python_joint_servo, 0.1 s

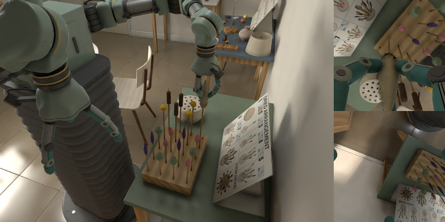R joints 118 53 -92 107 -115 131 100, 432 -282 498, 0 0 -100, 0 100 0, 142, tips 0 -82 147, 71 41 147, -71 41 147. L joints 101 31 -99 87 -111 98 -78, 570 154 362, 7 -8 -99, -23 -97 6, 20, tips 0 17 146, 16 -9 146, -16 -9 146. Torso joints 481. Base. Camera 761 -485 862, -36 66 -66, 89 45 -4
right.servo_j([2.058, 0.925, -1.611, 1.876, -2.007, 2.278, 1.739])
right.gripper.move(0.142)
right.move_thumb(0.000, -0.082, 0.147)
right.move_index(0.071, 0.041, 0.147)
right.move_middle(-0.071, 0.041, 0.147)
left.servo_j([1.770, 0.549, -1.728, 1.516, -1.932, 1.705, -1.368])
left.gripper.move(0.020)
left.move_thumb(0.000, 0.017, 0.146)
left.move_index(0.016, -0.009, 0.146)
left.move_middle(-0.016, -0.009, 0.146)
torso.move(0.481)
base.move(0.000, 0.000, 0.000)

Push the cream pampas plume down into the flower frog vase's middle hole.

right.servo_j([2.058, 0.924, -1.611, 1.876, -2.007, 2.278, 1.739])
left.servo_j([1.838, 0.583, -1.726, 1.537, -1.910, 1.765, -1.374])
left.gripper.move(0.006)
left.move_thumb(0.000, 0.006, 0.141)
left.move_index(0.002, -0.001, 0.138)
left.move_middle(-0.003, -0.001, 0.138)
